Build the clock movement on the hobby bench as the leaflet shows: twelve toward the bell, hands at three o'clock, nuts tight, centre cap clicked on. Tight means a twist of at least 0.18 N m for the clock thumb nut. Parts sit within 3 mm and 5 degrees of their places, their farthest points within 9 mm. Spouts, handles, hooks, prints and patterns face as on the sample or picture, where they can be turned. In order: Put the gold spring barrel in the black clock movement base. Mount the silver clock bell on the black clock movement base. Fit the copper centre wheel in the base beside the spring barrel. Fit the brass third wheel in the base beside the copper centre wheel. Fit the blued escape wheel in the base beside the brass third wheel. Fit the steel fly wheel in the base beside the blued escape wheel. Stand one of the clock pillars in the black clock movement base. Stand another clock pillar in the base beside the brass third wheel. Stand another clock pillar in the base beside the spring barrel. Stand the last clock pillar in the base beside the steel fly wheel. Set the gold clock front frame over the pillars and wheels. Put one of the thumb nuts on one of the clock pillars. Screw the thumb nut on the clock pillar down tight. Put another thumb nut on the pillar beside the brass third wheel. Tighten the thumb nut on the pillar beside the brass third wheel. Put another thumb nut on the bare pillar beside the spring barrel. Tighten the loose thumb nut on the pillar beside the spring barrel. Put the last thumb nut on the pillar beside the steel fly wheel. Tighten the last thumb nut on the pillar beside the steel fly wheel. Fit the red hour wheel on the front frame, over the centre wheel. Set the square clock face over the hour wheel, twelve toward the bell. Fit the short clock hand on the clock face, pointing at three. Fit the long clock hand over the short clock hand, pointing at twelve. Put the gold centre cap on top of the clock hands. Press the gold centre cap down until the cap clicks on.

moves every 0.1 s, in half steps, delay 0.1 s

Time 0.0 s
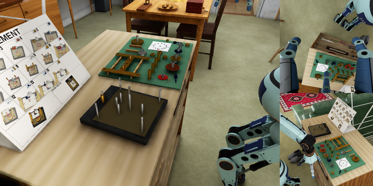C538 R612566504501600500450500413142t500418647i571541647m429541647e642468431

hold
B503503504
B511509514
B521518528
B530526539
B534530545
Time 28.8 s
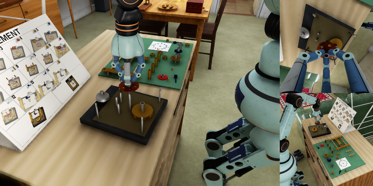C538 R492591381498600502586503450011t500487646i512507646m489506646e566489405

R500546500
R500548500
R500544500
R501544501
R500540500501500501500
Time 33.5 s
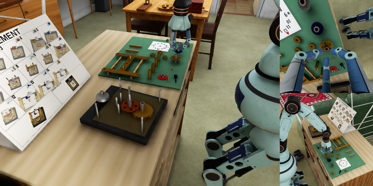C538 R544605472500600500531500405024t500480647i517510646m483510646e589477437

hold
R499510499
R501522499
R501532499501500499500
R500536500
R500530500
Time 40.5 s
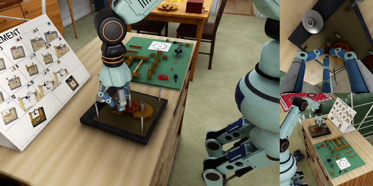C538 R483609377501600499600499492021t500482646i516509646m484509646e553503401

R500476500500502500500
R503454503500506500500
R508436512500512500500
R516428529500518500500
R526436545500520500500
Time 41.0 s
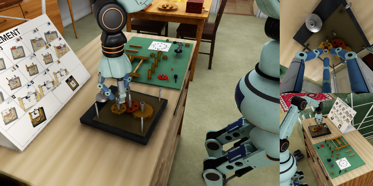C538 R484598378501600499599499485023t500481646i517510646m483510646e559496404

R535450560500524497500
R542466570500528497500
R550478585501534499500
R558486599501540499500
R564496608501548499500
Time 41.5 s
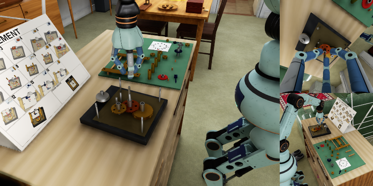C538 R496588398501600499591499459023t500481646i517510646m483510646e572484414

R565504612501552499500
R564512611501552499500
R564516611501554499500
R565520609501554499500
R567520611503554500500
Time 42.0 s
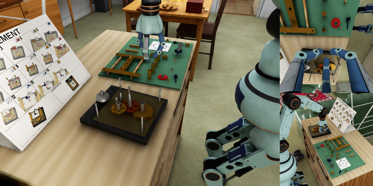C538 R512590425501600498565498424023t500481646i517510646m483510646e583478422

R564520611503554500500
R564522611501554499500
R564522611503552497500
R564522611503548497500
R565522609503544500500
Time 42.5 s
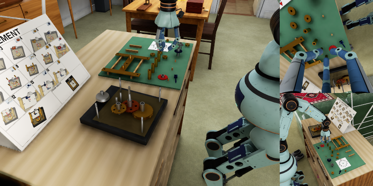C538 R529595454500600499520499402023t500481646i517510646m483510646e589475430

R564522611503540500500
R561522605501536499500
R551522592501528499500
R538522566503518497500
R522520537504510499500
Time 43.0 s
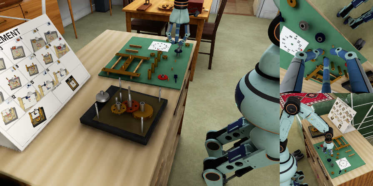C538 R547602484500600499483499401023t500481646i517510646m483510646e590478442

R509516519503504500500
R504510510
R501506504
hold
hold
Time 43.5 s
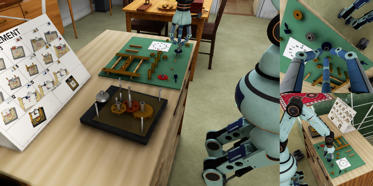C538 R549605488500600500480500402023t500481646i517510646m483510646e589479444

R499500501
hold
R500506500500502500500
R501516499499502499500
R501528499
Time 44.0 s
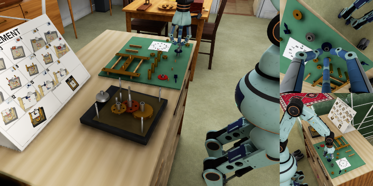C538 R549606488500600500479500402023t500481646i517510646m483510646e588479445

R501536501499502499500
R501534501
R500524500
R500514500
R500506500
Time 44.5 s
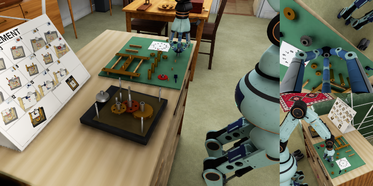C538 R550613488501600499478499402023t500481646i517510646m483510646e585482448

hold
hold
Rt500504500i496498500m504498500
hold
Rt500504500i496498500m504498500
Rt500504500i496497500m504498500
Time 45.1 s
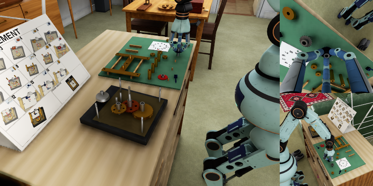C538 R550614488501600499478499402016t500484646i514508646m486508647e585483449

Rt500503499i496497498m504498498
Rt500506497i492495496m508495496
R500498500t500508496i490494494m510494494
R500486500
R497472497
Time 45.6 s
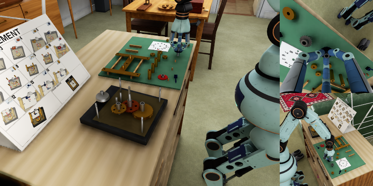C538 R550613488501600499478499402011t500487646i512507646m488506646e585482448

R486462480500496500500
R471458455500490500500
R450466427500484500500
R435476402500480500500
R426484391500474500500
